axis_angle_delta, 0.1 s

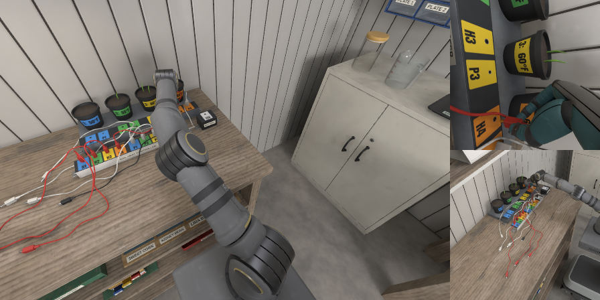R 717 -61 85, 18 -51 -84, 94 35 -1, 2, tips 15 28 104, 13 47 105, 5 38 53. Base. Head -30 49. Camera 8 119 570, 57 -34 -75, -51 -86 0

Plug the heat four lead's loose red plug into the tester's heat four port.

position: 0.0 0.0 -0.1; gripper: 0.0; thumb: 0.2 2.0 -0.8; index: 0.4 -1.7 -0.8; middle: 0.0 -0.1 0.0
base: 0.0 0.0 0.0
